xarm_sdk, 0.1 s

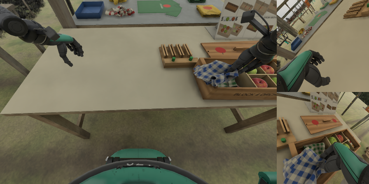R 467 -398 126, 1 20 -98, 57 -81 -16, 0, tips 14 36 125, 21 50 125, 3 49 127, -13 47 122, -28 90 109. L 532 288 129, 0 0 -100, -95 31 0, 56, tips 15 -11 124, 21 -82 125, 4 -82 125, -13 -83 122, -28 -85 109. Base. Head 0 49. Camera 136 0 451, 55 0 -83, 0 -100 0
right.set_servo_cartesian([466.8, -398.2, 126.3, -170.9, -7.1, 34.2])
right.set_gripper_position(0)
right.move_thumb(13.8, 36.1, 124.7)
right.move_index(21.4, 49.5, 125.2)
right.move_middle(3.3, 49.0, 126.5)
right.move_ring(-12.6, 46.9, 122.0)
right.move_little(-28.0, 90.2, 108.9)
left.set_servo_cartesian([531.5, 287.9, 129.3, 179.8, -0.1, -107.8])
left.set_gripper_position(496)
left.move_thumb(14.6, -11.3, 124.4)
left.move_index(21.3, -82.3, 125.1)
left.move_middle(4.3, -82.3, 125.3)
left.move_ring(-12.7, -82.8, 122.0)
left.move_little(-27.8, -85.3, 109.2)
base.move(0.0, 0.0, 0.0)
head.move(0.0, 48.6)

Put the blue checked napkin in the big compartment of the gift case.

right.set_servo_cartesian([466.0, -404.7, 124.9, -171.9, -5.8, 32.3])
right.move_thumb(16.5, 52.9, 118.5)
right.move_index(20.1, 40.3, 121.3)
right.move_middle(4.8, 43.3, 123.4)
right.move_little(-27.6, 90.4, 109.0)
left.set_servo_cartesian([531.5, 287.8, 129.3, 179.8, -0.1, -107.8])
left.set_gripper_position(499)
left.move_thumb(14.7, -11.1, 124.4)
left.move_index(21.3, -81.8, 125.1)
left.move_middle(4.3, -82.5, 125.3)
left.move_ring(-12.6, -82.2, 122.0)
left.move_little(-27.7, -85.3, 109.2)
base.move(0.2, 0.2, 0.0)
